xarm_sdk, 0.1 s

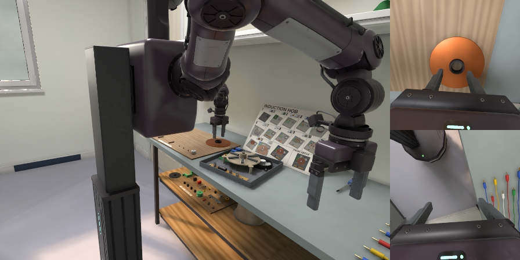R 201 -520 213, 0 0 -100, 97 -25 0, 110. L 599 315 60, 0 0 -100, 100 1 0, 56. Base. Camera -275 -693 466, 55 79 -27, 83 -56 2
right.set_servo_cartesian([201.3, -519.8, 212.6, 179.9, 0.2, 75.6])
right.set_gripper_position(850)
left.set_servo_cartesian([598.5, 315.2, 60.4, -179.8, 0.2, 90.6])
left.set_gripper_position(432)
base.move(0.0, 0.0, 0.0)

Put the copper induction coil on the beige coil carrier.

right.set_servo_cartesian([201.2, -519.9, 212.8, 179.8, 0.3, 75.6])
left.set_servo_cartesian([602.5, 321.9, 58.5, -179.9, 0.1, 90.2])
base.move(0.1, 0.2, 0.0)
